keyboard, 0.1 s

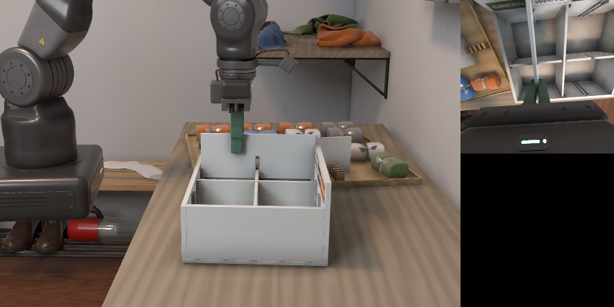R 12 289 1045, 0 100 0, -6 0 -100, 4. Base. Camera 419, 0 28 96, 100 0 0

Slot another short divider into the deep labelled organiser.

> f11 x4
